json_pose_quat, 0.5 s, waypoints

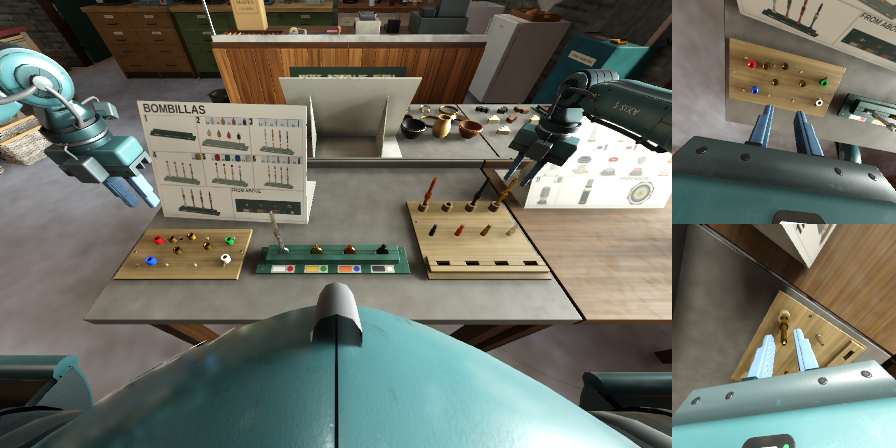R 572 -468 125, 0 0 -100, -71 -71 0, 28. L 421 377 190, 0 1 -100, 0 -100 -1, 30. Base. Head 0 50. Camera 106 0 491, 64 0 -77, 0 -100 0
{"right": {"position": [0.572, -0.468, 0.125], "rotation": [0.001, 0.924, -0.383, 0.002], "gripper": 0.028}, "left": {"position": [0.421, 0.377, 0.190], "rotation": [0.003, -1.000, 0.000, -0.001], "gripper": 0.030}, "base": [0.000, 0.000, 0.000], "head": [0.001, 0.871]}

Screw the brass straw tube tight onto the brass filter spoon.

{"right": {"position": [0.572, -0.467, 0.066]}, "left": {"rotation": [0.003, -1.000, -0.001, -0.001]}}
